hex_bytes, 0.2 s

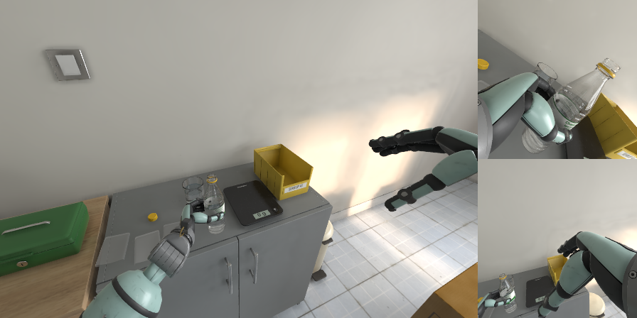R 232 178 267, -63 66 41, 23 -35 91, 96, tips 15 -12 123, 21 106 124, 4 106 125, -13 107 122. L -84 464 479, 73 30 61, 64 -1 -77, 59, tips 17 -9 125, 21 -83 125, 4 -84 125, -12 -81 121. Camera 552, 0 50 86, 100 1 0

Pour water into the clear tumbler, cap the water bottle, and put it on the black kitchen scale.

8008008008008008000008008008008008008008008008008008008008008008008008008003957F58707F480078E8018007987F48007A3800
